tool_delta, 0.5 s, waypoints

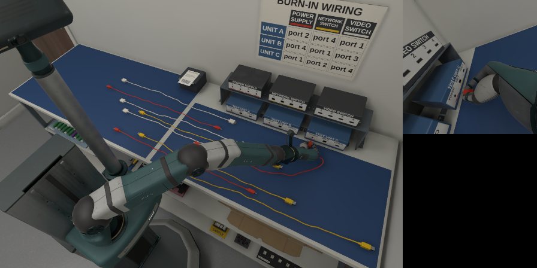R 380 909 626, 41 41 81, 82 23 -53, 1, tips 9 35 125, 16 57 127, 7 45 63. Base. Camera 1819, -8 78 62, 100 10 0

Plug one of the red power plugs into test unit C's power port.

R501498484499500500499t504513497i502487496m500500500 B500500500
